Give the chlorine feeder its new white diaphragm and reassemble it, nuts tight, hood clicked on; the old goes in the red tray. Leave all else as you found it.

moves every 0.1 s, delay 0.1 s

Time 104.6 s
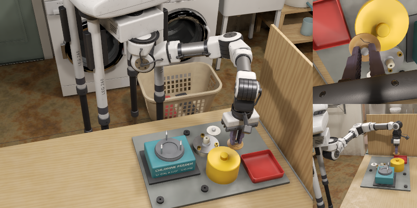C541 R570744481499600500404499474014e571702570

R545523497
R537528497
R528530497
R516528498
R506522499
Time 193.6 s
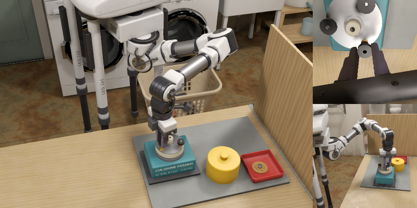C541 R503741478500600500550500414023e558685549

R500505500
R500505500
R500505500
R500505500
R500505500
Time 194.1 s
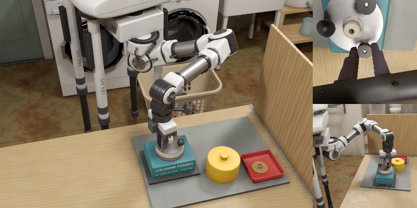C541 R503743478500600500550500414023e558686549

hold
R500500500
hold
hold
hold
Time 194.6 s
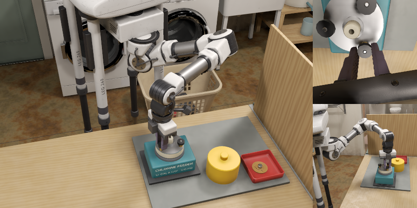C541 R503744478500600500550500414023e558686549

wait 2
R500501500499523500500
R500502500499546500500
R500502500499554500500
R500502500499555500500e507524494
R500502500499556500500
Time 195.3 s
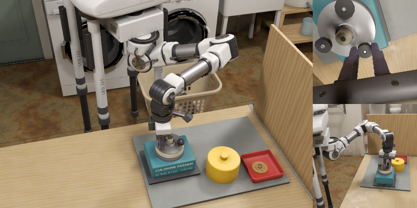C541 R503744478500600500499500400023e560691547

R500502500499556500500
R500502500499556501500
R500502500499556501500
R500502500499556501500e501506499
R500502500500555500500
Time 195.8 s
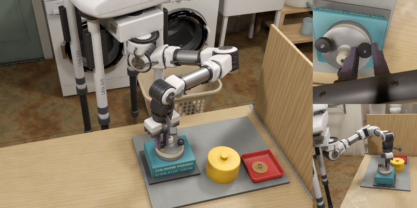C541 R503744478501600500413500450023e562701544

R500502500500555500500e501506499
R500502500500556501500e501500502
R500502500499556500500
R500502501499556500500e501499502
R500502501500556500500e500498501
